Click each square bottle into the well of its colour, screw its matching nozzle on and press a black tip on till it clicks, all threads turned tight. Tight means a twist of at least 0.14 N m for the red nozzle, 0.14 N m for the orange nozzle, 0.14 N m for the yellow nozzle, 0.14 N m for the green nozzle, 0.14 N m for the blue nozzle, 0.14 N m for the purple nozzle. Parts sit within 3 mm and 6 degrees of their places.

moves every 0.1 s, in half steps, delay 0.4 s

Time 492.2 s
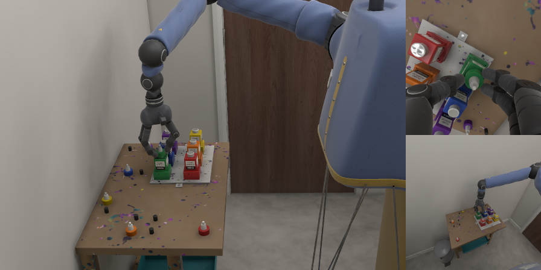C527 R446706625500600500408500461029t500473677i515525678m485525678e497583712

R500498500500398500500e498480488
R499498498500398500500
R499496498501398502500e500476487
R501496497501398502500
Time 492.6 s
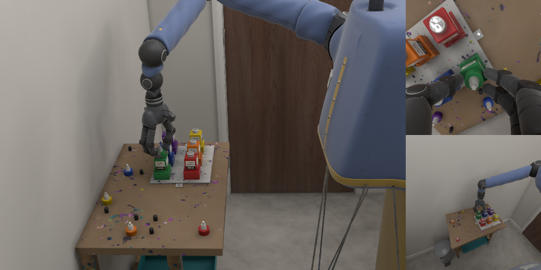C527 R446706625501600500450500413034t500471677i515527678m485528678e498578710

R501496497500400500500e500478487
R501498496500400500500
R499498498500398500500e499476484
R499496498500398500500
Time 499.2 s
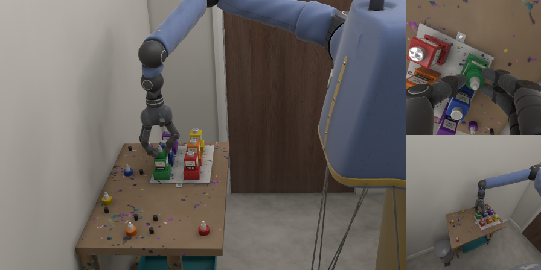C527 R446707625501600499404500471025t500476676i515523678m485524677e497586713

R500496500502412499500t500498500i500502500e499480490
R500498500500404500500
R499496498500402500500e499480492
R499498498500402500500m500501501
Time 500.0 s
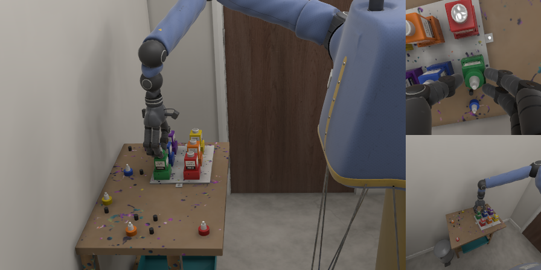C527 R445707625501600500483500401034t500471676i515528678m485527677e497579710

R499498498501400502500
R501498496500398500500e499476485
R501498496500396500500
R501496496500396500500e499476484
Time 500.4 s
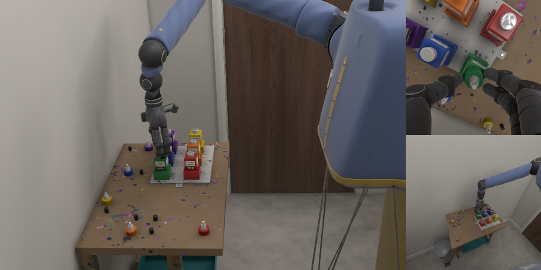C527 R445706625500600500544500410035t500470676i515528678m485528678e497575708

R503498497500398500500
R503496495500398500500e499478484
R503496495500398500500e500474481
R503498495500398500500
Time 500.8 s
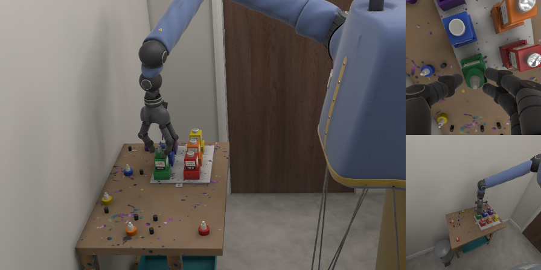C527 R445707625500600500596500473035t500470676i515528678m485528678e497568704

R503498497499396503500e503474482
R503496497498396501500
R503496497500398500500
R503498497500398500500e501476479
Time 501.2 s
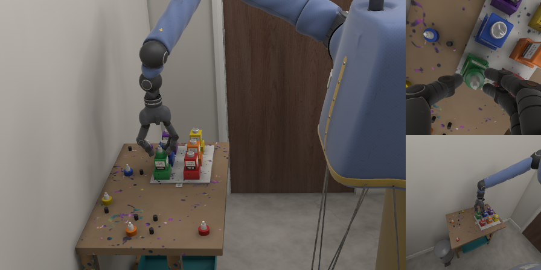C527 R445707624500600500593500537035t500470676i515528678m485528678e497563701

R506498498500398500500
R506496498500402500500e500500500
R503496497500412500500e495544537
R502500499500438500500e493558544
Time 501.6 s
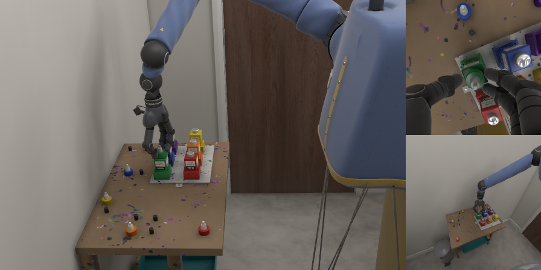C527 R445707624500600500533500594035t500470676i515528678m485528678e498556695

R503500501500470500500
hold
hold
R503496495
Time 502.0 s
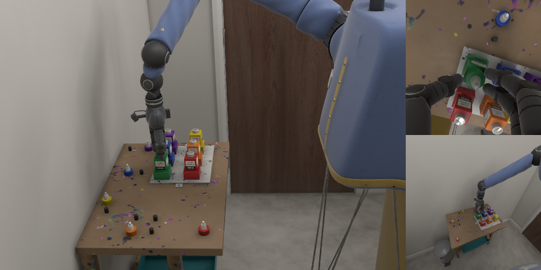C527 R445707624500600500473500596035t500470676i515528678m485528678e498560699

hold
Rt500504500i500495500m500495500
hold
Rt500504500i500495500m500495500
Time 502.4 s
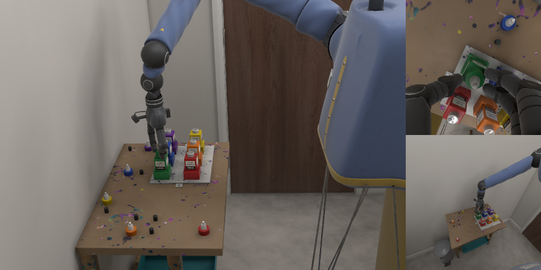C527 R446707624500600500469500595035t500470676i515528678m485528678e498561699

Rt500504500i500495500m500495500
Rt500501500i500499500m500499500
Rt500506498i500495498m500494498
Rt500512495i500490496m500490496
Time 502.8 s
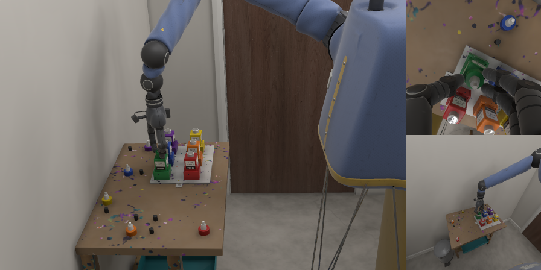C527 R446707624500600500470500595028t500474676i515524678m485524679e498561699

Rt500516494i500487495m500487495
R501498497500506500500e497520511
R501500497500530500500i500487496m500487496e495550529
R501504497500556500500
R499506498500580500500
R499506498500596500500
R499506498500604500500
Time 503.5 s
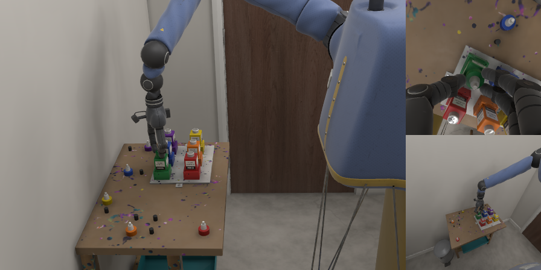C527 R446707624500600500471500596024t500476676i515523678m485523678e498562700

R499506498500604500500e496534514
R499506498500604500500
R500506500502604499500
R500506500502602499500e498532513
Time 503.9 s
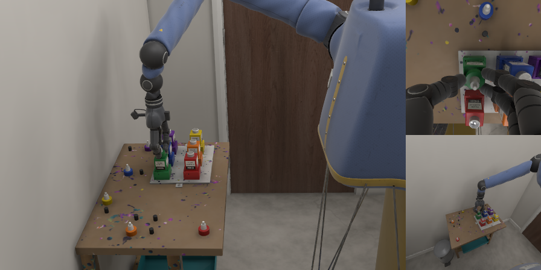C527 R445707624500600499532500595024t500476676i515523677m485522678e497572706

R502506499501600502500
R502504499501596502500e500514506
R503504501500594500500
R502504499500594500500e497520505
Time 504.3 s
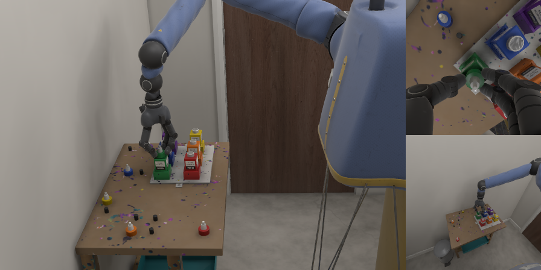C527 R445707625500600500588500547024t500476676i515523677m485522678e497578708

R503506501500596500500
R502506499500598500500e499526509
R502504499500600500500
R504504499502600499500
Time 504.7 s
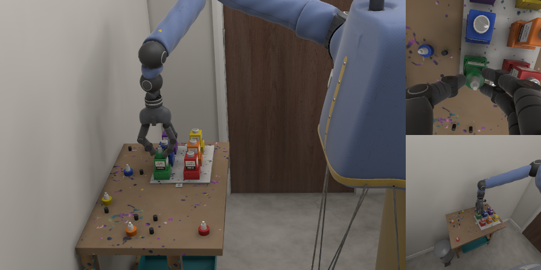C527 R445707625500600500598500480024t500476676i515523677m485522678e497580710

R504506499500600500500e499528509
R504504499500600500500
R504504499500598500500
R504506499500596500500e499514503
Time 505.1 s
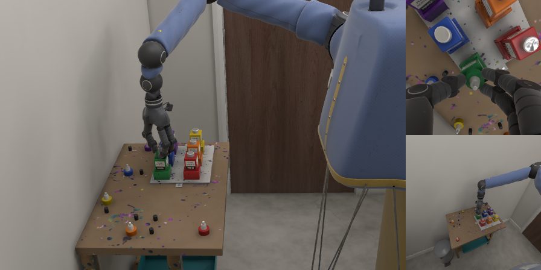C527 R445707625500600500568500427024t500476676i515523677m485522678e497584712

R504506499500586500500e498478488
R503504497502574499500e498472488
R503504497500562500500
R504504499500552500500
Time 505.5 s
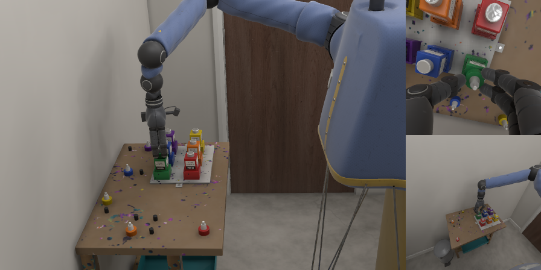C527 R445708625500600500494500400024t500476675i515523677m485522678e497588713

R504504499500542500500e499514503
R504504499499536498500
R503504497500532500500
R504504499500530500500
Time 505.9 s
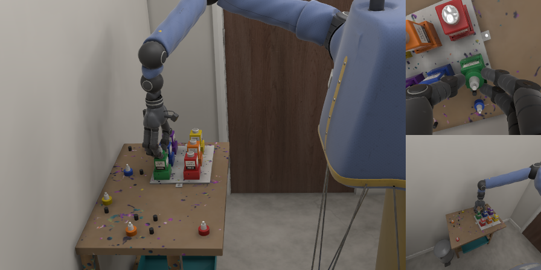C527 R446708625500600500446500416024t500476676i515522677m485522678e497585713

R504504499500528500500e499500498
R504504499500526500500e497490490
R503504497502518499500e498486492
R504504499502512499500e498490494
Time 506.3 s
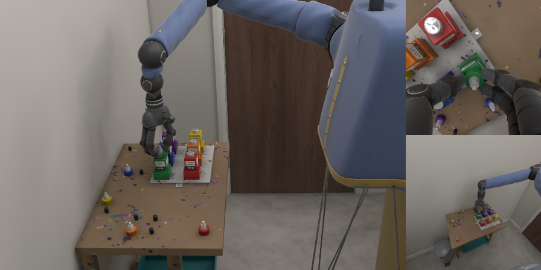C527 R446708625500600500429500430024t500475676i515522677m485522678e497586713

R502504499500510500500
R502504499499508498500
R504504499499508498500
R504504499500508500500
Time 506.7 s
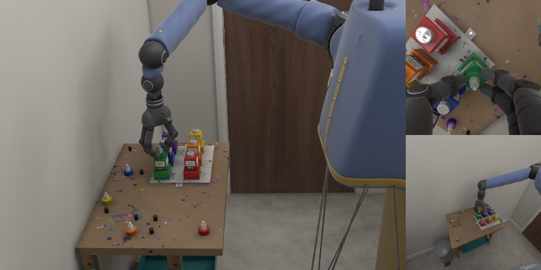C527 R446708625500600500418500443024t500475676i515521677m485522678e497583711

R501498497500498500500
hold
hold
Ri500490497m500488496
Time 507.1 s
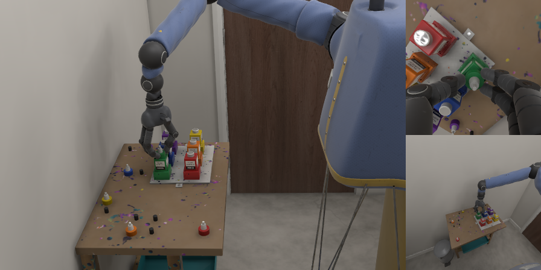C527 R446708625500600500415500447024t500476676i515521677m485522678e497583712

hold
Rt500509497i500494498m500493498
Rt500502500i500499500m500499500
Rt500499500i500501500m500501500
Rt500498500i500503500m500502500
R502494499t500497500i500504500m500504500
R502480499t500494500i500508500m500508500
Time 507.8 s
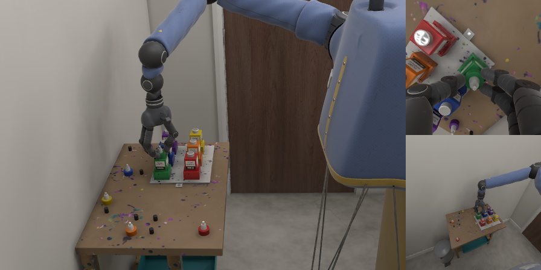C527 R446708625500600499416500446027t500473676i515523678m485523678e497583712

R497464499500496500500t500486500i500515500m500516500
R490450501500486500500t500488500m500513500
R477458506500470500500t500492500
R455488510503448501500i500504500e492484482
R440518515503432501500e482496472
R432532518500424500500e479502469
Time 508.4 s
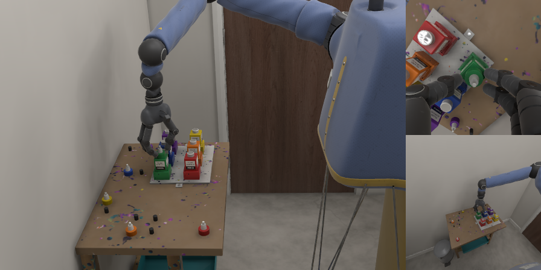C527 R445703625500600499417500444047t500464676i515533678m485534678e498580712

R432536518500422500500e480506471
R434534517501424502500e479506469
R434534517501424504500e476512466
R434534517501422502500e475512462
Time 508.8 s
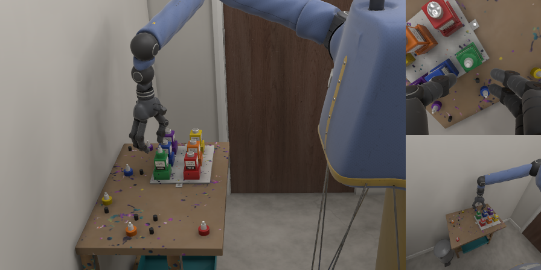C527 R437701628500600500440500420057t500459676i515539678m485539678e497578709

R442536515501430502500e476518466
R457538510499450503500e482534483
R477534506499470503500e487546498
R490526503501486504500e492536502
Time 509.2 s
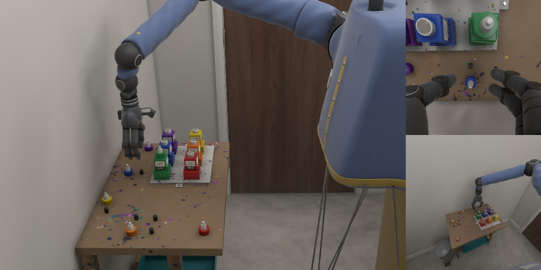C527 R420710633501600500499500400057t500459676i515539678m485539678e491579699

R497514499501494504500e494524500
R501506497
hold
hold
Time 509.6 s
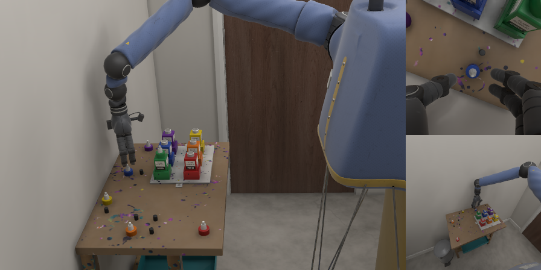C527 R412718635501600500531499405057t500459676i515539678m485539678e488585697

hold
hold
hold
R502496499
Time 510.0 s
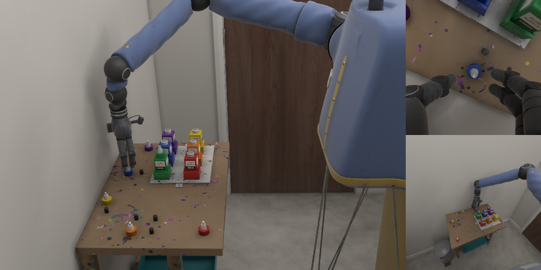C527 R411720635499600500533500405057t500459676i515539678m485539678e488586698

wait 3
R503520497499500498500t500506500i500494500m500494500
R503542497t500512500i500489500m500488500
R501548497i500489500m500488500
R501536497t500512500i500489500m500488500
R504522499t500510500i500489500m500489500
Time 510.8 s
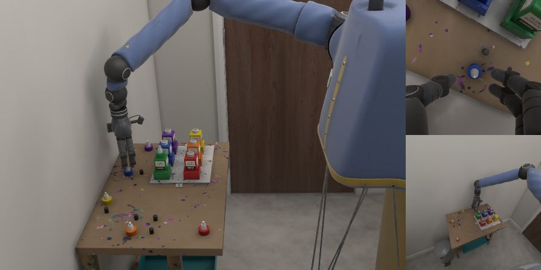C527 R411721635500600500533500405056t500460676i515538678m485539678e488587698

R504512499t500502500i500499500m500498500
Rt500506498i500496499m500495498
Rt500512495i500492497m500491496
Rt500515494i500489496m500489496
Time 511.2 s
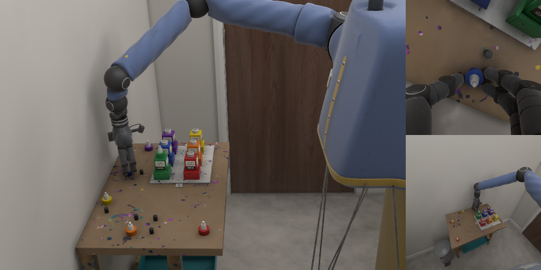C527 R412730635501600500533500405028t500475676i515525678m485525678e486593697

Ri500490497
Rt500514495i500489497m500489497
hold
hold
